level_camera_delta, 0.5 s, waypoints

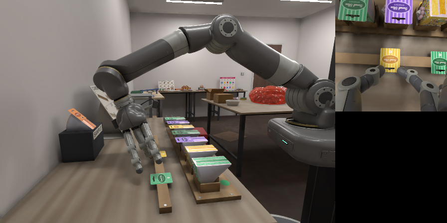R -69 244 552, 41 91 5, 13 0 -99, 25, tips 0 -25 176, 30 119 162, 0 23 178, -30 120 161. Base. Camera 1071, 0 19 98, 100 1 0

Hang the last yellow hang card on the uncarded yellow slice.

R534418474500500500485t500502499i500497502m500496498r500496503 B500500500
